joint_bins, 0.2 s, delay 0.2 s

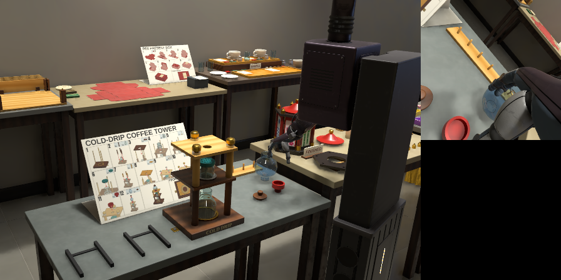R joints 50 73 -105 118 -1 -47 97, 362 -279 151, 0 0 -100, 100 -5 0, 74, tips 12 -4 105, 20 83 105, 6 83 106, -8 33 56, -18 33 50. Torso joints 794. Base. Camera -463 1128 777, 61 -72 -33, -76 -65 3

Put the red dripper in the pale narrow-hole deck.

119 119 131 111 120 134 137 235 128 128 128 128 128 128 128 128 128 128 128 128 128 128 128 128 128 128 128
